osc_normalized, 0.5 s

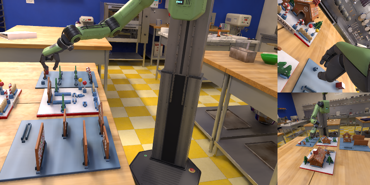R 459 -582 115, -18 -21 -96, 56 -82 8, 22, tips 15 28 124, 23 66 126, 6 65 125, -10 40 66. Base. Camera 1378 277 471, -87 -33 -36, -39 92 8

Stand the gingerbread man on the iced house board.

[-0.353, -0.540, -0.079, -0.137, 0.268, 0.018, 0.53, 0.000, 0.000, 0.000, 0.000, 0.000, 0.000, 0.000, 0.000, 0.000, 0.000, 0.000, 0.000, 0.000, 0.000, 0.000]
